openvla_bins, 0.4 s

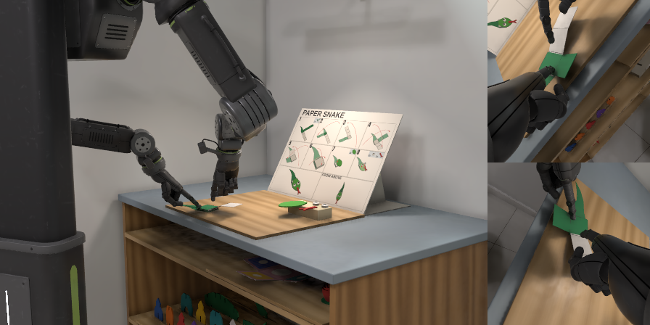R -48 102 1562, 15 98 -16, -29 20 94, 0, tips 22 70 73, 22 120 81, 5 34 54, -8 31 49, -20 31 46. L -207 133 1637, -16 99 6, -90 -12 -41, 0, tips 22 -70 73, 22 -124 77, 4 -34 53, -8 -32 49, -20 -31 45. Base. Camera 381, -1 -99 -15

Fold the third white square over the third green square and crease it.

116 149 105 152 175 143 1 128 128 128 128 128 128 128 128 128 128 128 128 128 128 128 128 128 128 128 128 128 0 128 128 128 128 128 128 128 128 128 128 128 128 128 128 128 128 128 128
